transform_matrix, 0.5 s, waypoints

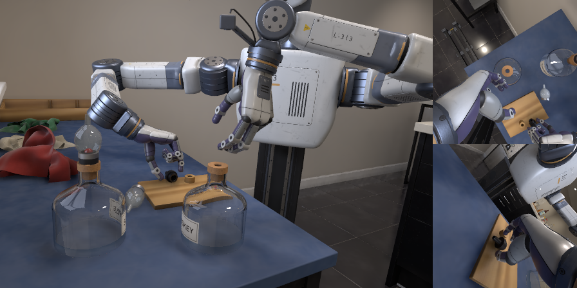R 310 -263 841, 3 39 -92, -73 64 25, 27, tips 15 18 125, 15 75 125, 6 43 74, -9 40 66, -21 39 60. L 451 -100 995, -30 -62 -73, -59 -48 65, 50, tips 15 -14 124, 24 -79 126, 6 -79 125, -10 -40 66, -21 -39 60. Base. Camera 1057 40 1126, -94 -23 -25, -26 96 7
right matrix: -0.684 -0.729 0.030 0.310 -0.663 0.638 0.391 -0.263 -0.305 0.247 -0.920 0.841; gripper: 0.027; thumb: 0.015 0.018 0.125; index: 0.015 0.075 0.125; middle: 0.006 0.043 0.074; ring: -0.009 0.040 0.066; little: -0.021 0.039 0.060
left matrix: 0.749 -0.592 -0.297 0.451 -0.624 -0.481 -0.616 -0.100 0.222 0.646 -0.730 0.995; gripper: 0.050; thumb: 0.015 -0.014 0.124; index: 0.024 -0.079 0.126; middle: 0.006 -0.079 0.125; ring: -0.010 -0.040 0.066; little: -0.021 -0.039 0.060
base: 0.000 0.000 0.000

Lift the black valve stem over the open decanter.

right matrix: -0.683 -0.729 0.032 0.310 -0.663 0.638 0.391 -0.259 -0.306 0.246 -0.920 0.831; gripper: 0.023; thumb: 0.015 0.020 0.125; index: 0.015 0.074 0.125; ring: -0.010 0.040 0.066
left matrix: 0.749 -0.593 -0.297 0.451 -0.624 -0.481 -0.616 -0.100 0.222 0.647 -0.730 0.995; index: 0.023 -0.080 0.125; middle: 0.006 -0.080 0.125; little: -0.021 -0.039 0.059
